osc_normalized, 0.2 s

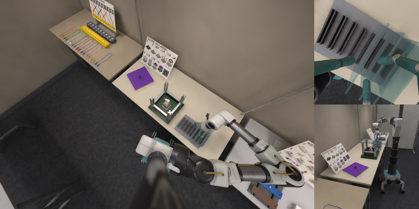R 304 -250 1021, 0 0 -100, -29 -96 0, 47, tips 0 -30 199, 25 15 200, -26 15 199. Base. Head 24 69. Camera 26 12 1992, 33 15 -93, 40 -92 -1

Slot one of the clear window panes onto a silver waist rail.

[0.002, -0.003, 0.001, 0.000, 0.000, 0.000, 0.46, 0.000, 0.000, 0.000, 0.000, 0.000, 0.000, 0.000, 0.000, 0.000, 0.000, 0.000, 0.000, 0.000, 0.000]
